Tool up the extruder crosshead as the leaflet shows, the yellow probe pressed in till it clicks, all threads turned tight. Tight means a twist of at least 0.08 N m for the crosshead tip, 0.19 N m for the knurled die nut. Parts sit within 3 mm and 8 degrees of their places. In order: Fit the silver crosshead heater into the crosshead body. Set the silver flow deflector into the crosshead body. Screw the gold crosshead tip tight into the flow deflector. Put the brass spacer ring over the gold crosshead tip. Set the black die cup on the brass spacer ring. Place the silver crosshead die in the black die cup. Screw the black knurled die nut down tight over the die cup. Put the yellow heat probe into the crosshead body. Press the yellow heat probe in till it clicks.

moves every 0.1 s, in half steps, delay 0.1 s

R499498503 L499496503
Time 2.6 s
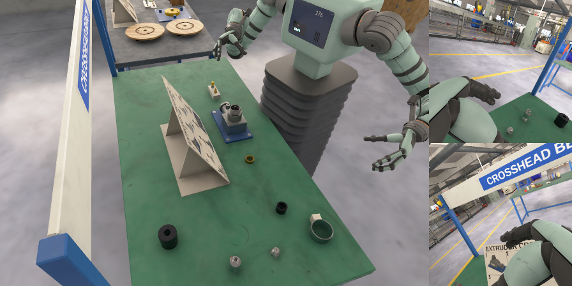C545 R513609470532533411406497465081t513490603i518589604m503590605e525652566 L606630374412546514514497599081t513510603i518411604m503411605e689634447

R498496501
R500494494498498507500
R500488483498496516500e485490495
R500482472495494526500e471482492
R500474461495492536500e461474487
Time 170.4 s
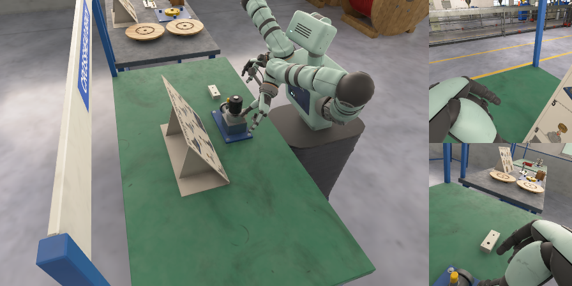C545 R532652503452587485470500595026t513513605i513566605m506537562e537589549 L526648424435575484477500597048t513502605i513419605m505463562e591596399

done
